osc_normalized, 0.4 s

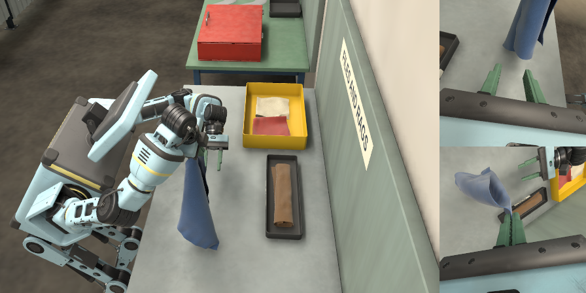R 534 -173 414, 16 43 -89, 13 88 45, 2. L 541 13 173, 0 -83 -56, -100 -1 0, 40. Base. Camera 706 -1137 1276, -9 75 -65, 100 9 -3

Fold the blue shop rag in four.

[0.000, 0.000, 0.000, 0.000, 0.000, 0.000, 1.00, 0.000, 0.000, 0.000, 0.000, 0.000, 0.000, 0.28, 0.000, 0.000, 0.000]
